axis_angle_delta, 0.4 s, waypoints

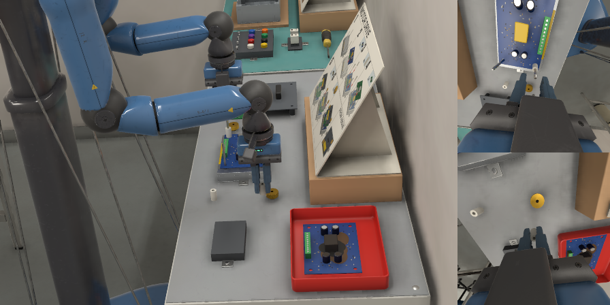R 415 -121 67, 0 0 -100, 100 4 0, 13. L 306 186 119, 1 0 -100, -100 -4 -1, 31. Base. Camera 568 -1592 987, -13 86 -49, 99 10 -9

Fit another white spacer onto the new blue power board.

right position: -0.5 5.4 7.1; rotation: -0.14 0.99 0.05 0.2; gripper: 0.0
left position: 4.9 5.9 0.5; rotation: 0.12 0.92 0.36 0.2
base: 0.0 0.0 0.0
